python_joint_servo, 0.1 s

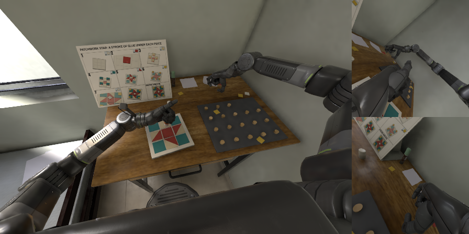R joints 96 58 -106 82 104 -44 -10, 561 -325 1037, -3 5 -100, 88 48 -1, 26, tips 16 19 106, 16 75 108, 6 44 74, -10 41 66, -22 39 59. L joints 38 30 -58 99 142 -44 -3, 331 -71 1100, -70 -72 5, -71 69 -13, 0, tips 54 -100 78, 23 -47 56, 6 -37 54, -12 -35 50, -28 -38 62. Torso joints 388. Base. Head -10 52. Camera 66 -15 1472, 60 -11 -79, -17 -98 0
right.servo_j([1.681, 1.019, -1.848, 1.427, 1.813, -0.769, -0.169])
right.gripper.move(0.026)
right.move_thumb(0.016, 0.019, 0.106)
right.move_index(0.016, 0.075, 0.108)
right.move_middle(0.006, 0.044, 0.074)
right.move_ring(-0.010, 0.041, 0.066)
right.move_little(-0.022, 0.039, 0.059)
left.servo_j([0.671, 0.528, -1.012, 1.721, 2.476, -0.762, -0.059])
left.gripper.move(0.000)
left.move_thumb(0.054, -0.100, 0.078)
left.move_index(0.023, -0.047, 0.056)
left.move_middle(0.006, -0.037, 0.054)
left.move_ring(-0.012, -0.035, 0.050)
left.move_little(-0.028, -0.038, 0.062)
torso.move(0.388)
base.move(0.000, 0.000, 0.000)
head.move(-0.176, 0.908)

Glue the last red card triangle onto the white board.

right.servo_j([1.625, 0.963, -1.794, 1.194, 1.888, -0.796, -0.282])
right.move_thumb(0.017, 0.018, 0.107)
right.move_middle(0.006, 0.044, 0.075)
right.move_little(-0.021, 0.039, 0.059)
left.servo_j([0.671, 0.529, -1.012, 1.722, 2.476, -0.762, -0.060])
left.move_index(0.023, -0.049, 0.055)
left.move_middle(0.005, -0.041, 0.054)
left.move_ring(-0.013, -0.037, 0.047)
left.move_little(-0.029, -0.040, 0.060)
head.move(-0.174, 0.905)
